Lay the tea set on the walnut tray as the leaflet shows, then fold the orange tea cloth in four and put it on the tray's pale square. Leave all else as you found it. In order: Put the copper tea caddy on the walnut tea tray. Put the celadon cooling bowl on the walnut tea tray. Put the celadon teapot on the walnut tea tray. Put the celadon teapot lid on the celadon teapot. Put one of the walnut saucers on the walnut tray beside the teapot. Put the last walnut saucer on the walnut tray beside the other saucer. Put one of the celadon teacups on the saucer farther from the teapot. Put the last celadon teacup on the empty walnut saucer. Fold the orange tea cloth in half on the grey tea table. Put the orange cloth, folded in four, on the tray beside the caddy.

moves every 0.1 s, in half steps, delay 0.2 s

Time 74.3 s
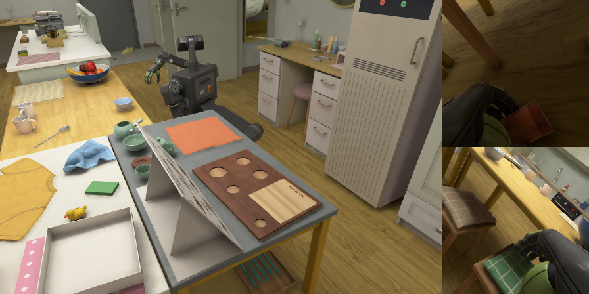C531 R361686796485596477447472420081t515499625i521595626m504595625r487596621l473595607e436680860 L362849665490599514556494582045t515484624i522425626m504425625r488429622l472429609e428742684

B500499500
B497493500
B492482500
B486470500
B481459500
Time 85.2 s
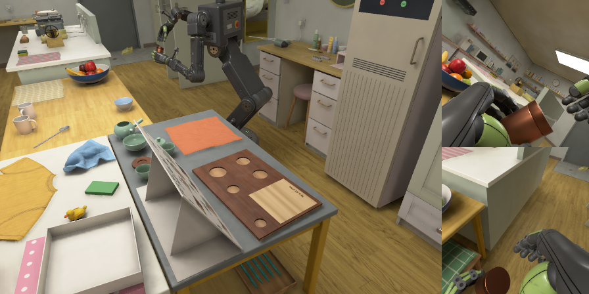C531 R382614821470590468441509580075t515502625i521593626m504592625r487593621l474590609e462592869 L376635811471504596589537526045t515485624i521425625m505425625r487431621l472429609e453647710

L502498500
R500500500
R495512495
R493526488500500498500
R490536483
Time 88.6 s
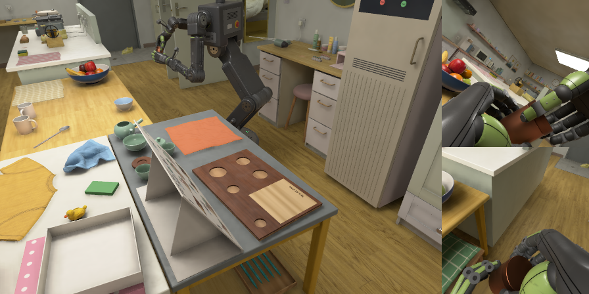C531 R376629815472590468441510580043t515517624i521574625m504576625r487569621l472570609e460599862 L376635811471504596589537526045t515484625i521425626m504425625r488430621l472429609e453647710

B484512506
B479516507
B475519509
B471523510
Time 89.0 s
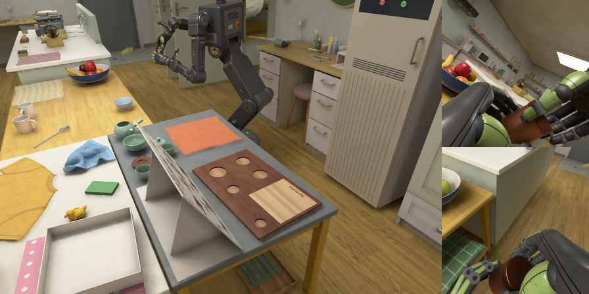C531 R378629807472590467440510579043t515517624i521574625m504576625r487569621l472570609e460599856 L377635803470504595589537527045t516484625i521425626m504425625r488430621l472429609e455647704

B467525512
B463528513
B460530514
B457533515
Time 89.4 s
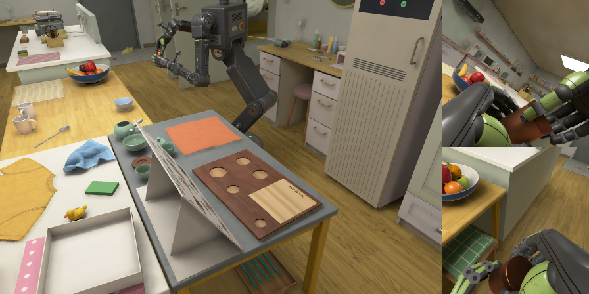C531 R382629787473590466437510577043t515516624i521574625m504576625r487569621l472570609e462599840 L381635783466504594588537530045t515484625i521425626m504425625r488430621l472429609e462647688

B454536517
B451538518
B447539518
B445541519
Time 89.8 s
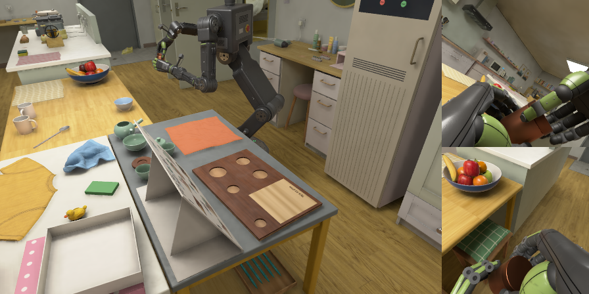C531 R388629758475590465434510574043t515516624i521574625m504576625r487569621l472570609e466599816 L388635755462504592586537534045t515484625i521425626m504425625r488430621l472429609e473647664

B444542520
B443543520
R502498501 Lt499485497i500509498 B442544520
B441544521
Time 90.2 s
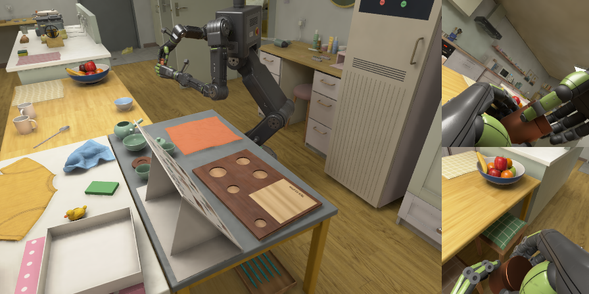C531 R401629719477590464429510570043t515516624i521574625m504576625r487569621l472570609e475599779 L401635715456504590584537540045t516484625i521425626m504425625r488430621l472429609e493647628

B440545521
B440545521
B442544521
B442544521
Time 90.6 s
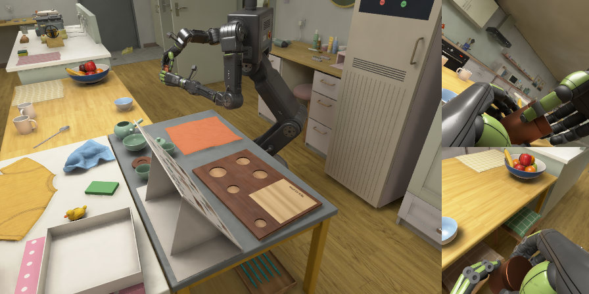C531 R414629682480590462425510565043t515516624i521574625m504576625r487569621l472570609e485599747 L415635679450504587581537545045t515485624i521425625m504425625r488430621l472429609e512647597

B444542520
R500498504500500500500 B445541519
B447540519
B450538518
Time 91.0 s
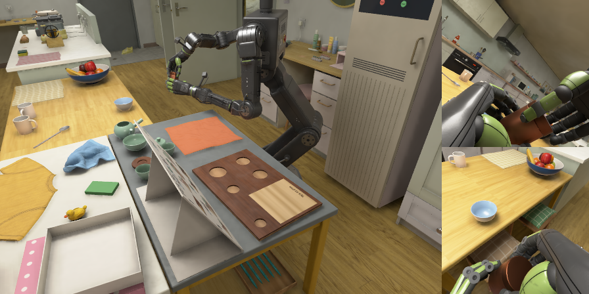C531 R430629648482590461421510560043t515516624i521574625m504575625r487569621l472570609e497599717 L430635645445504584578537550045t515485624i521425625m504425625r488430621l472429609e532647569

B451537517
B454535516
R503496502 B458532515
B462529514
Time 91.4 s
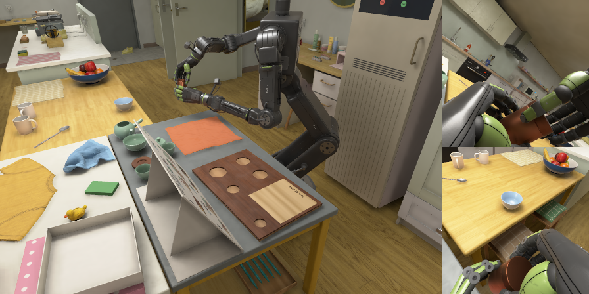C531 R443629623484590461418510556043t515516624i521574625m504575625r487569621l472570609e505599697 L443635619441504581576537554044t515485624i521425625m504425625r488430621l472429609e547647551

B465527512
B469524511
B473521510
B478517508
